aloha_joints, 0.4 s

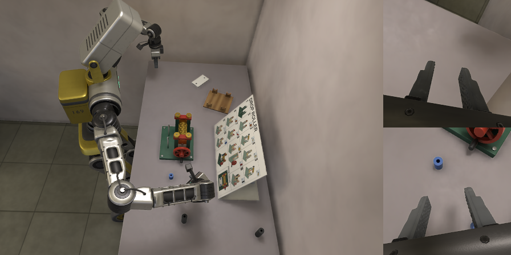R joints 96 89 -107 90 125 -90 55, 325 -418 116, -16 56 -81, 86 48 16, 50. L joints 83 83 -79 129 -88 94 -139, 319 321 152, 0 0 -100, 9 100 0, 36. Torso joints 441. Base. Camera 167 -875 1166, 19 56 -80, 97 -24 6
[1.453, 1.448, -1.383, 2.255, -1.534, 1.634, -2.426, 0.33, 1.669, 1.548, -1.867, 1.565, 2.174, -1.563, 0.959, 0.46, 0.441, 0.000, 0.000, 0.000]

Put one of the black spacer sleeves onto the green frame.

[1.453, 1.448, -1.383, 2.254, -1.534, 1.634, -2.426, 0.33, 1.653, 1.397, -1.833, 1.326, 1.891, -1.831, 0.429, 0.46, 0.441, 0.000, 0.000, 0.000]
